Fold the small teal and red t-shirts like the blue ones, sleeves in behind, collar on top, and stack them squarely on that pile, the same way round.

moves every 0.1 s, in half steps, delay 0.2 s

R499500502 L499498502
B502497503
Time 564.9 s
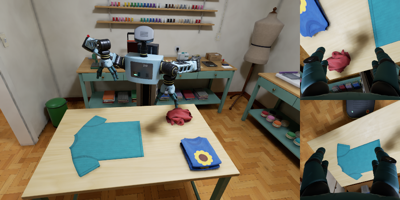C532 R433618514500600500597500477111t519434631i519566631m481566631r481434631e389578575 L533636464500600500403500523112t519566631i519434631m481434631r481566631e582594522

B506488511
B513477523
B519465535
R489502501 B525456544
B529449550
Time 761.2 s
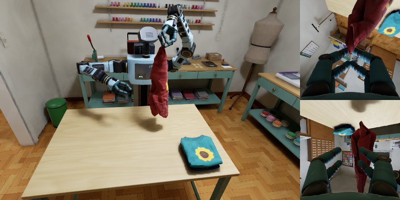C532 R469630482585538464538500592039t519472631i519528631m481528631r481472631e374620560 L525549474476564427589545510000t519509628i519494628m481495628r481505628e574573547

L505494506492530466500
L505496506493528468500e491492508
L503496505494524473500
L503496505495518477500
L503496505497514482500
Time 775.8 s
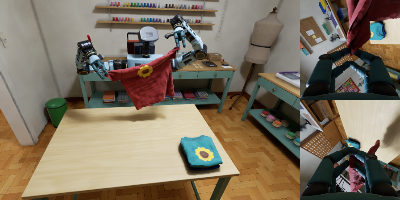C532 R436597480558562448509559580000t519496631i519505632m481508630r481492630e376618555 L552558498506552415533580551000t519509628i519494628m481495628r481505628e602580560

R491410522484510516500 L521534519505474531500
R497422522488508513500r500536472 L517532518504478526500
R500432519488508511500 L516528516504482522500
R503446516491506510500 L513522512503486518500
R504456514491504508500 L509518511502488513500
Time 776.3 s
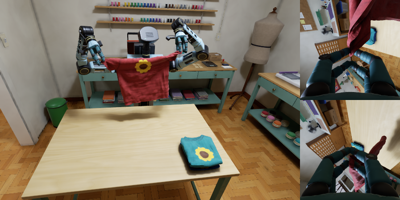C532 R433579484547562438507568573000t519496631i519505632m481508630r481492630e381612544 L556566502510557418504582557000t519509628i519494628m481495628r481505628e606583564

R503468511494504505500 L508512509503492511500
R501478509 L505508506502494507500
R503488505497502501500
hold
hold
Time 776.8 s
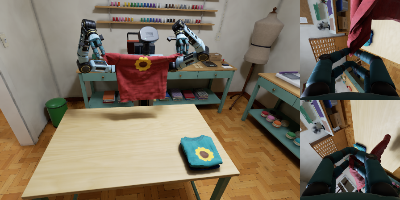C532 R434571486543562434506571570000t519496631i519505632m481508630r481492630e385607540 L558569503511559420493581558000t519509628i519494628m481495628r481505628e608585565

hold
hold
hold
hold
hold
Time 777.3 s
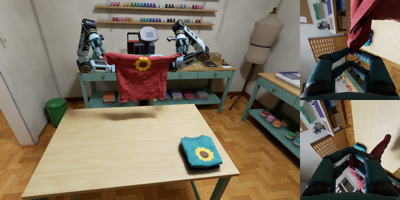C532 R434571486542561433506571570000t519496631i519505632m481508630r481492630e385607540 L558569503511559420493581559000t519509628i519494628m481495628r481505628e608585565

hold
hold
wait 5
L503500505 B500499500
R505498506 L505500506 B500498500
R506500506 L506498506 B501497500
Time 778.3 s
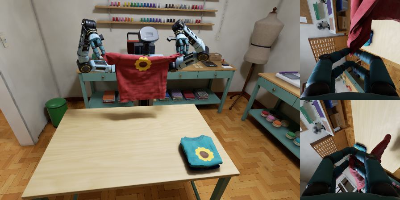C532 R434571486542561433506571570000t519496631i519505632m481508630r481492630e385607540 L558569503511559420493581559000t519509628i519494628m481495628r481505628e608585565

R508500507 L508498507 B501496500
R511500506 L513498506 B501495500
R513498506 L515500507 B501494500
R516498509 L516498509 B502493500
R518498510 L518500510 B502492500
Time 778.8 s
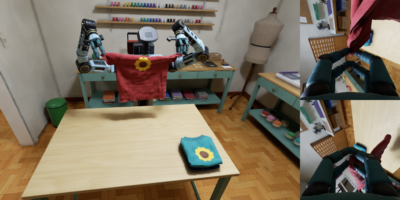C532 R433571486542561433506571570000t519496631i519505632m481508630r481492630e384607539 L557569503511559420493581559000t519509628i519494628m481495628r481505628e608585565

R520498510 L520500509 B502492500
R522498511 L522500509 B502491500
R524498512 L526498512 B502490500
R526498512 L526498512 B503489500
R526500512 L525498514 B503488500
